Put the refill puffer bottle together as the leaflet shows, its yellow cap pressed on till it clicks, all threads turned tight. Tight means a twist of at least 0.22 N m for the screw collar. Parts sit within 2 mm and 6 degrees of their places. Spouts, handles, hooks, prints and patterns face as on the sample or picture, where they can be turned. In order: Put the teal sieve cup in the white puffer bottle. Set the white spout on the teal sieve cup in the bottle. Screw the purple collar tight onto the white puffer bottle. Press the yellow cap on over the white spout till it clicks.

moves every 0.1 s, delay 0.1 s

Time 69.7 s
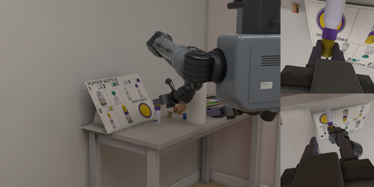C510 R584606705418525552447500415050e704567705 L521600743442530575421499439027e521521670

hold
hold
L500508497498500499500
L501511495497500498500
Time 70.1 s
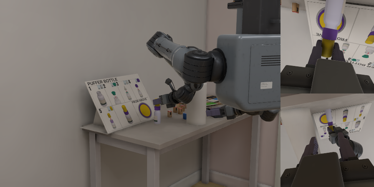C510 R584606705418525552447500415050e704567705 L521600743442530575421499439027e521521670

L502515494
L502518493496499498500
L502521492495499498500
L502523491495500498500
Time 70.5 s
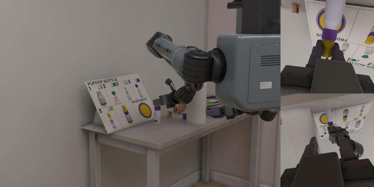C510 R583605705418524552447500415050e704567705 L521600742442531575421500439027e521522670

L502524491
hold
hold
L501517494
L501511496497499499500
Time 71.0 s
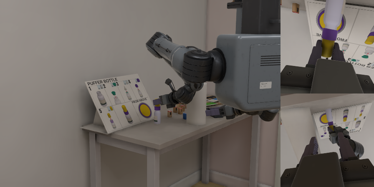C510 R583606706418524552447500415050e704567705 L521600742442531575421500439027e520521670

L500505498498499500500
L499501500499500500500
L499496500
L500493500e501492499
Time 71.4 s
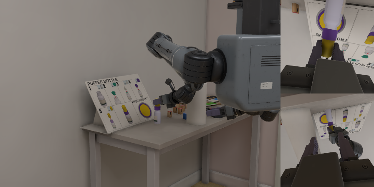C510 R584606705418525552447500415050e704567705 L521599742442531575421499439027e520521670

L500494501
hold
hold
hold
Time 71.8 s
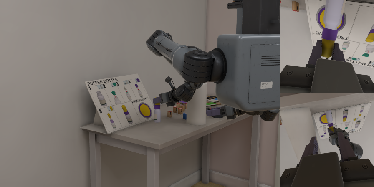C510 R584606705418525552447500415050e704567705 L521598742442531575421499439027e520519669

L500504500
L500508500500500500519
L500506500
hold
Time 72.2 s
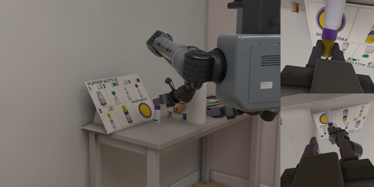C510 R584606705418525552447500415050e704567705 L521600742442531575421499439027e520520670

hold
hold
hold
L501500499500500500540
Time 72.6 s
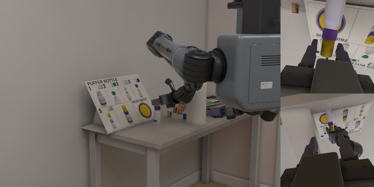C510 R584606705418525552447500415050e704567705 L521600742442531575421499439046e520521670

L506495493499500499540
L512488485497500497534e506483498
L515479477495500496500e513463494
L516471472493500495500e516449488
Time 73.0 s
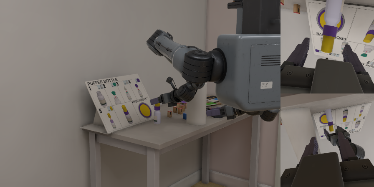C510 R584606705418525552447500415050e704567705 L524596738443535574421500439094e523512669

L512465471492499495500e515441479
L507464474493499495500e513440472
L504472480494500495500e508453472
L503481486495500496500e500471479
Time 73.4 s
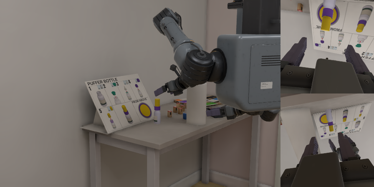C510 R584606705418525552447500415050e704567705 L529581726446546570421500439094e528488658

L502490493
hold
hold
hold
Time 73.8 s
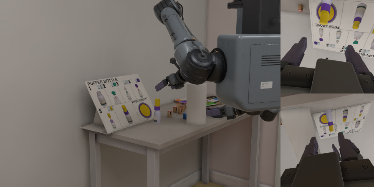C510 R584606705418525552447500415050e704567705 L530578723447550568421500439094e527485655

hold
hold
hold
hold
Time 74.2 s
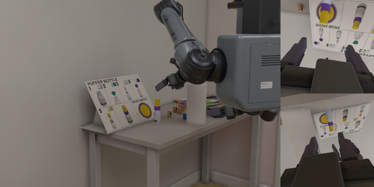C510 R584606705418525552447500415050e704567705 L530578723447550568421500439094e528485655

hold
hold
hold
hold
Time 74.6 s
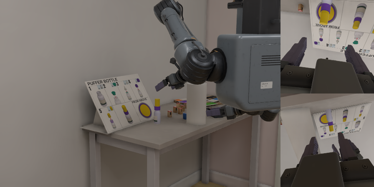C510 R584606705418525552447500415050e704567705 L530578723447550568421500439094e528485655

done
